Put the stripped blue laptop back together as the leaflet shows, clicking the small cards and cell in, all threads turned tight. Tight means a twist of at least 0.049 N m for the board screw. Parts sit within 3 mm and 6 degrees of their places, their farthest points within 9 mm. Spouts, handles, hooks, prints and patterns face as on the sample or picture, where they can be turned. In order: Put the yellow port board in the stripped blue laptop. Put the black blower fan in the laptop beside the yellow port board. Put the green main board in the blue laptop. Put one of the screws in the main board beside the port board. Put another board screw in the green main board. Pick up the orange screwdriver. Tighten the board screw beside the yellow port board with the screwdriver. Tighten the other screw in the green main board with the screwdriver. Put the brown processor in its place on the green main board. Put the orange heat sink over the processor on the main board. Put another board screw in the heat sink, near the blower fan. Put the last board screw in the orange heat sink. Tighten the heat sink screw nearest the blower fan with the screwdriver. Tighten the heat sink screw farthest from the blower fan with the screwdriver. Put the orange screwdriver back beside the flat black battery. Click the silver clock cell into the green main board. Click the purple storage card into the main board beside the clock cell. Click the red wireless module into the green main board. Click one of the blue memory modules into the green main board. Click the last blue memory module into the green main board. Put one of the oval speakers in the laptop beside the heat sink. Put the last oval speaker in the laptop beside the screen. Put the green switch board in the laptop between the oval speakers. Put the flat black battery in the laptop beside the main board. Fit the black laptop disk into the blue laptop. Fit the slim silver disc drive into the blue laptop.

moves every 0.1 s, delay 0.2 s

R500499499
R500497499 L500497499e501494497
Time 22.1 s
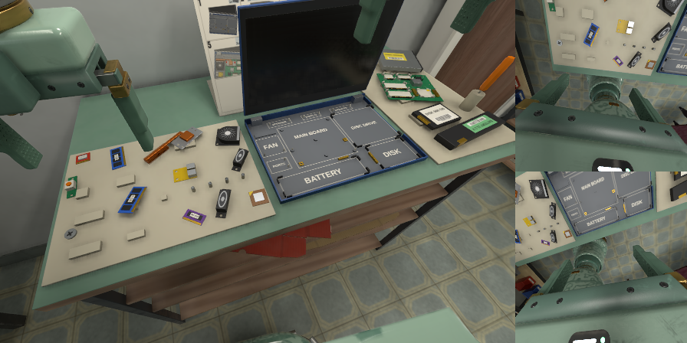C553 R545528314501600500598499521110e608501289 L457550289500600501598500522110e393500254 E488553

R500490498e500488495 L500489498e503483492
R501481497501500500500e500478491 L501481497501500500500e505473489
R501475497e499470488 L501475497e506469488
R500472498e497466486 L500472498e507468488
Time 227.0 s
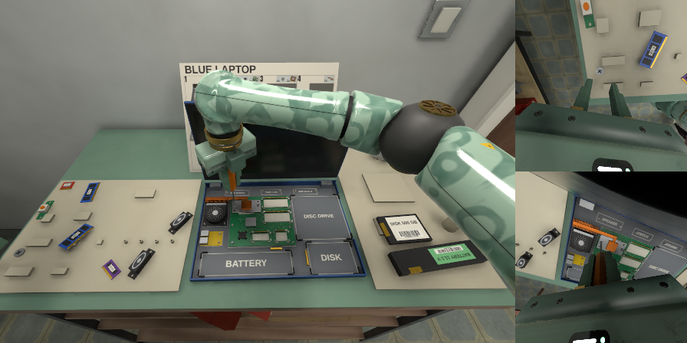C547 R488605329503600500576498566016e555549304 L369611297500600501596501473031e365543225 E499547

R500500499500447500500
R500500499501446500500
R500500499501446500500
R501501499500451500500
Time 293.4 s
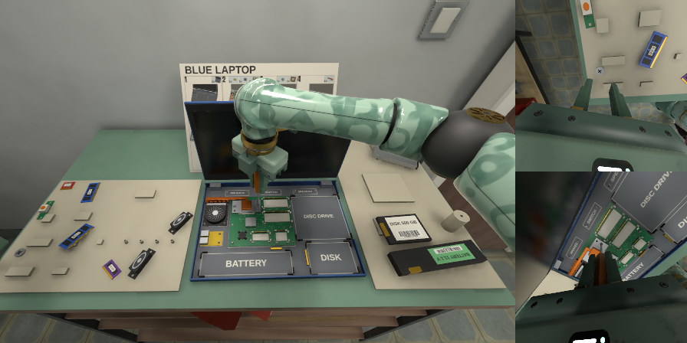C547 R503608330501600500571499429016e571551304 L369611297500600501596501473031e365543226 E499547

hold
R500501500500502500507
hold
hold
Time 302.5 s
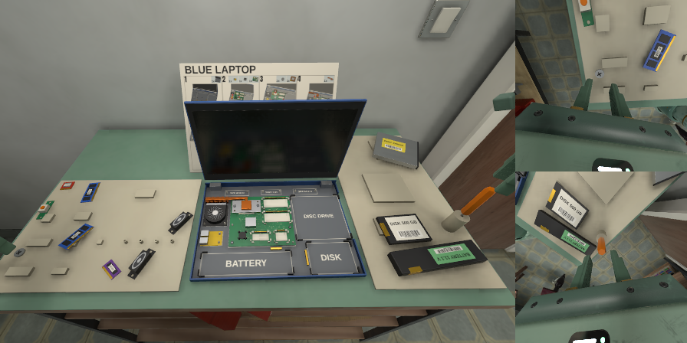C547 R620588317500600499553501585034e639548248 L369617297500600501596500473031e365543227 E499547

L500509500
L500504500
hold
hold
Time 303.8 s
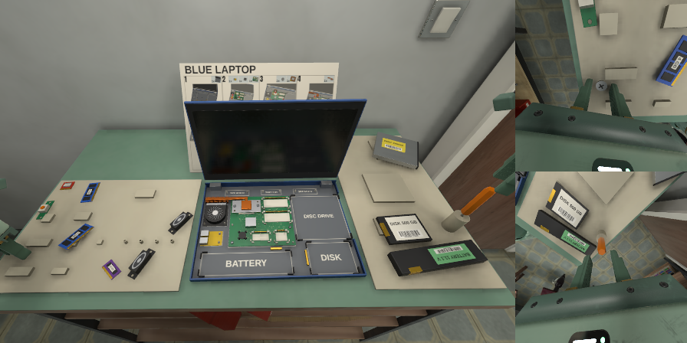C547 R620588317500600499553501585034e639548248 L368627298500600501597500476031e365544231 E499547

L500500500500500500469
hold
hold
hold
hold
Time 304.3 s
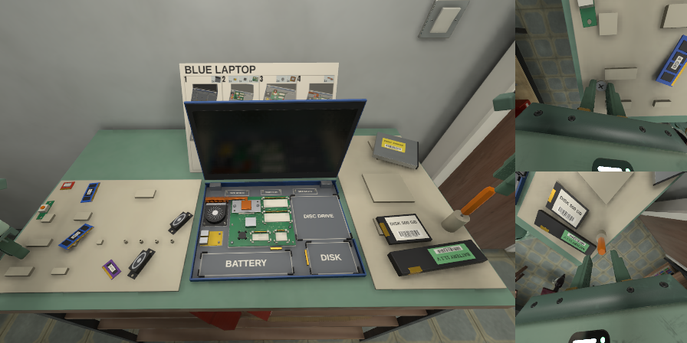C547 R620588317500600499553501585034e639548248 L368627299500600501597500476018e365544232 E499547

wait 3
L500501500
hold
hold
L500499500
L500496500
L501489500
L505484500
L515479501500501500500
L527477502500502499500
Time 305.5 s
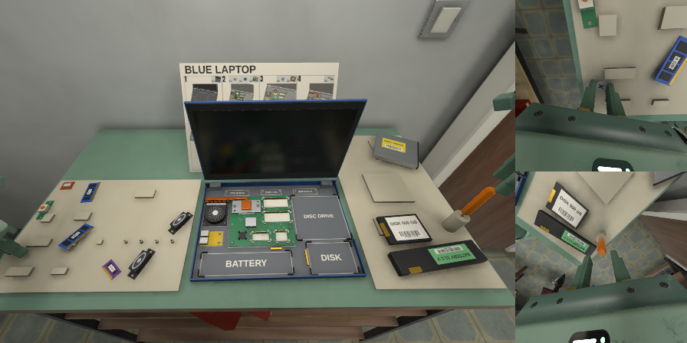C547 R620588317500600499553501585034e639548248 L369625299500600501597501476018e365544231 E499547

L541479503500504499500
L551484504499506500500
L557491504499507500500
L560497504500507499500
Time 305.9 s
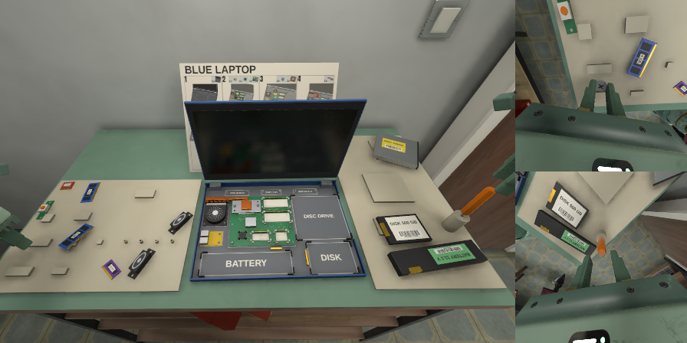C547 R620588317501600499553501585034e639548248 L380616300500600501596500472018e365543230 E499547

L561499505500507499500
L561500505500508500500e511495542
L561500505500508500500
L560499505500508499500
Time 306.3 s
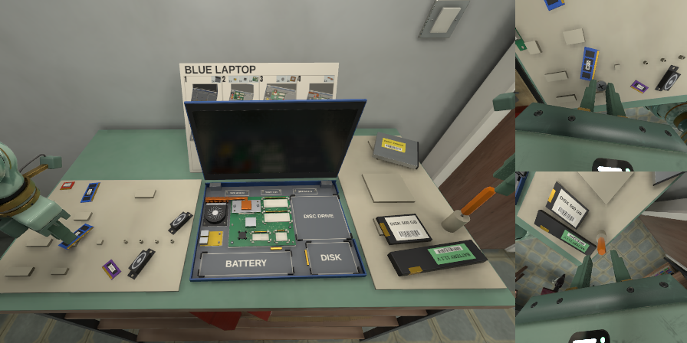C547 R620588317501600499553501585034e639548248 L405614302500600501593501463018e367543242 E499547

L561500504500508499500
L561500504500508499500
L561500505500508499500
L560500505500507499500
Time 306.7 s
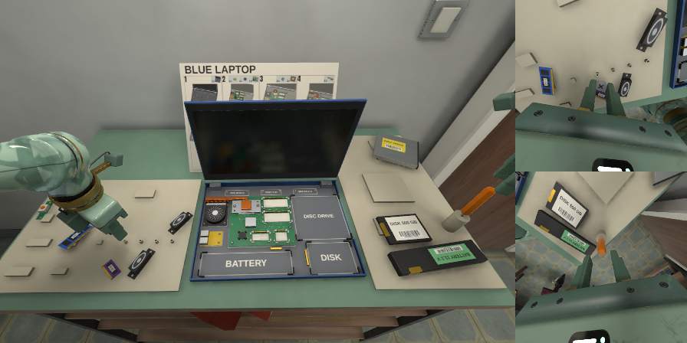C547 R620588317501600499553501585034e639548248 L431614304499600501588501452018e375541263 E499547

L561500505500507499500
L561499505500508499500
L561500505500508499500
L560503505501507499500
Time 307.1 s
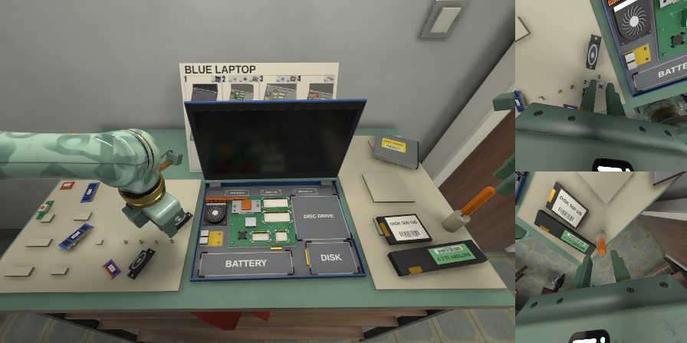C547 R620588317501600499553501585034e639548248 L458614306500600500582500442018e392541283 E499547

L555509505501506500500
L548515504500505500500
L534517503500503499500
L520516502
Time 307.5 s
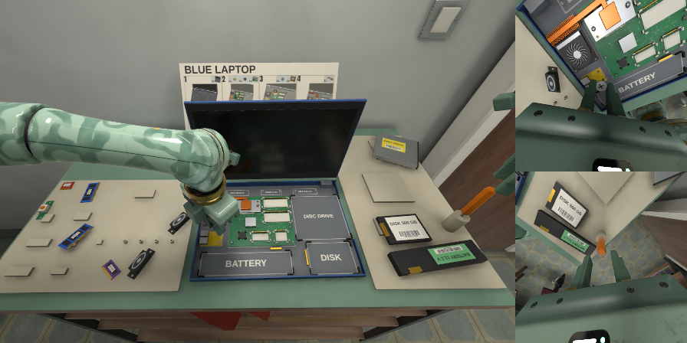C547 R620588317501600499553501585034e639548248 L483616308500600500575501434018e415542297 E499547

L508511502
L502507501
hold
hold
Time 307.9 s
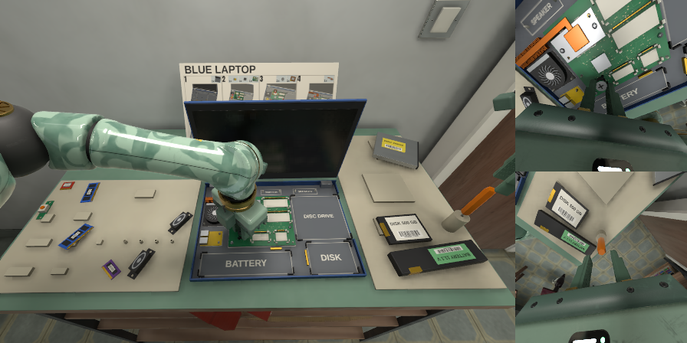C547 R620588317500600499553501585034e639548248 L494622309500600500573500432018e425547300 E499547

hold
L499500499
hold
L499501499
L499502499
L500503499
